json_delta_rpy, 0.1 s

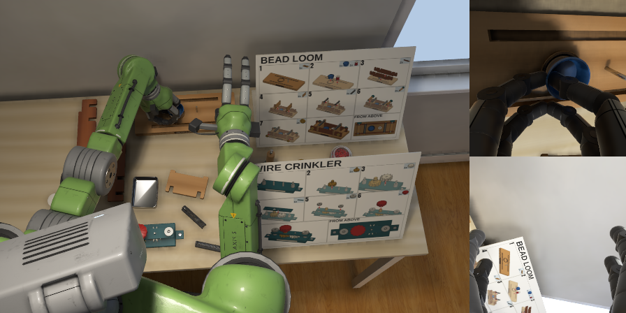R 540 -119 437, 93 15 -34, 36 -11 93, 126, tips 18 -74 147, 18 74 147, -18 74 147, -18 -74 147. L 647 81 41, 2 -21 -98, 17 -96 21, 0, tips 18 6 146, 18 -7 146, -18 -6 146, -18 5 146. Base. Camera -25 -194 1469, 37 4 -93, 12 -99 0

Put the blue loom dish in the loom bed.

{"left": {"position": {"x": 0.0, "y": -0.1, "z": -1.5}}}
